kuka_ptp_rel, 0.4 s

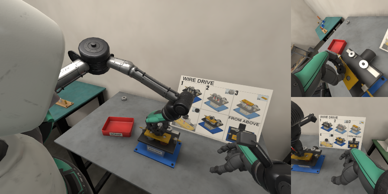R joints 90 80 -91 125 86 -37 48, 454 -159 180, -8 55 -83, 99 14 0, 43, tips 15 7 125, 15 87 126, 6 44 75, -10 41 66, -21 39 60. L joints 115 12 -119 91 103 -102 167, 445 84 132, -1 -2 -100, 12 -99 1, 22, tips 14 -27 124, 25 -64 125, 6 -64 125, -10 -43 56, -22 -41 51. Torso joints 283. Base. Camera 119 -194 569, 58 62 -52, 73 -69 -2

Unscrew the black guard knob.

R: PTP_REL {A1 -0.02, A2 -0.03, A3 -0.02, A4 -0.08, A5 0.07, A6 0.03, A7 -0.08}
L: PTP_REL {A1 0.23, A2 0.13, A3 -0.02, A4 0.79, A5 -0.96, A6 0.35, A7 -1.29}
L: GRIP(24.2)
L: SET_thumb({thumb_x -6.6, thumb_y 33.6, thumb_z 13.1})
L: SET_index({index_x 3.8, index_y -18.6, index_z 6.1})
L: SET_middle({middle_x 0.6, middle_y -16.4, middle_z 6.3})
